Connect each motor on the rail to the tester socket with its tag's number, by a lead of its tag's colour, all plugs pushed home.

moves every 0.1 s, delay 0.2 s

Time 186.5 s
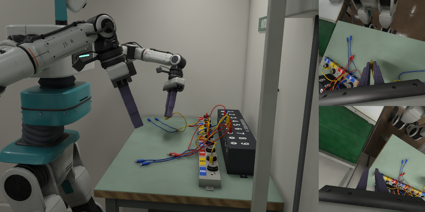C513 R488561442533594508477500597022e415523387 L513590578486591462460530587011e460521645

L554483526507507475500
L555486526508506475500e499495501
L556491526510506475500e500497500
L556494525511506476500e502502498
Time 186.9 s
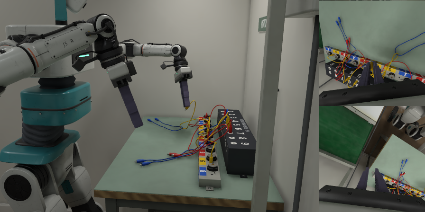C513 R488561442533594508477500597022e415523387 L539580591522593470486533593011e458518647

L553499522511505478500e505505496
L549504519511505480500e506506495
L542509515510504483500e507507494
L535512511509502485500e508508493
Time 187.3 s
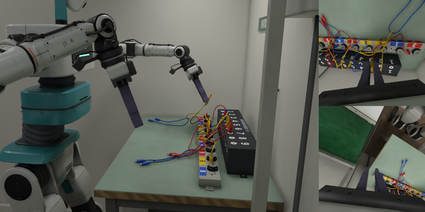C513 R488561442533594508477500597022e415523387 L563578602551584482504519598011e461519645

L527514506508502488500e508507493
L519515502506502491500
L513512500504501494500
L507509500503500496500
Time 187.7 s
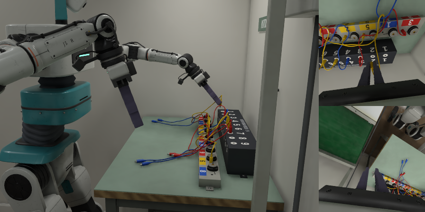C513 R488561442533594508477500597022e415523387 L577583606567574490511504599011e464522642

L503505499
hold
L500501500500500500500
hold
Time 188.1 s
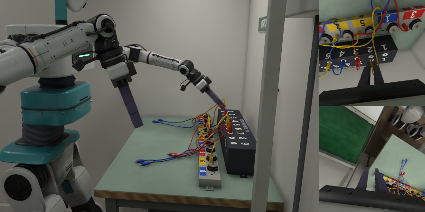C513 R488561442533594508477500597022e415523387 L580586606570571492512500599011e465524641

hold
hold
L499504501
L499507501
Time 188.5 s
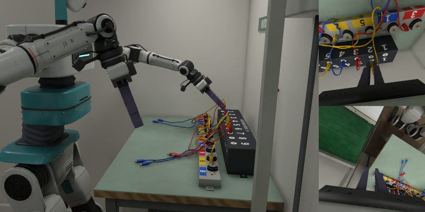C513 R488561442533594508477500597022e415523387 L580586606570571492512500599011e465524641

L500508500
L500508500
L500508500
L499509500
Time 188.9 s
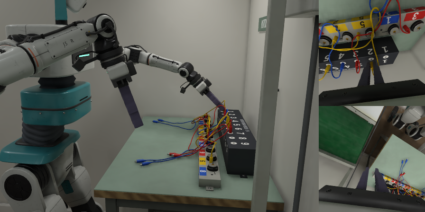C513 R488561442533594508477500597022e415523387 L580589606570571492512500599011e465525641

L498511501500500501500
L497515501500500502500
L496520502501500503500
L496524502501500504500
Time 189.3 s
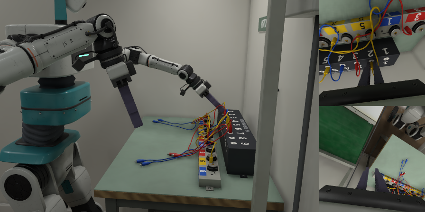C513 R487561442533594508477500597022e415523387 L580591606571570491512500599011e465526641

L495522502
L495521502
L497515501501499505500
L498508501501499504500
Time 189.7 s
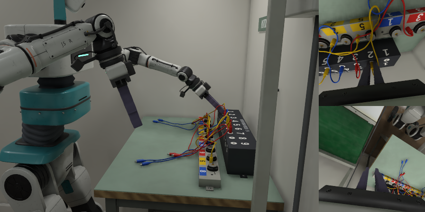C513 R487561442534594509477500597022e415523387 L580592606572569491512500599011e465527641

L499505500
L499502500500500502500
hold
hold
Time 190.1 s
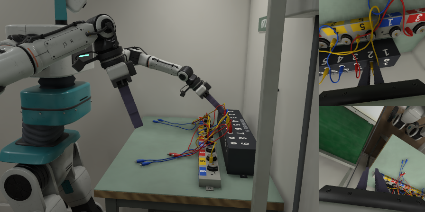C513 R488561442533594508477500597022e415523387 L580592606571570492511500599011e465527640

L499502500500500501511
hold
hold
hold
L500499500
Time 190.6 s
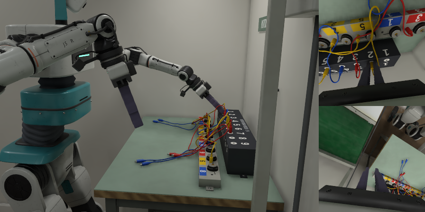C513 R488561442533594508477500597022e415523387 L580593606571570492511500599021e465527640

L496495501
L490490503501500501500
L478487509505501506500
L468486515510502511500
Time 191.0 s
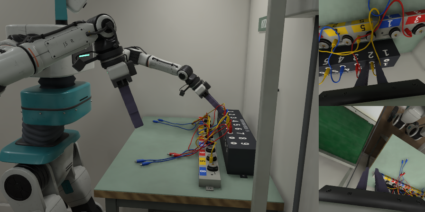C513 R488561442533594508477500597022e415523387 L578591607570571492511500599022e464526642

L461490522515503517500
L457496526517504522500e500483502
L456502528518505524500e503485499
L456505530517506525500
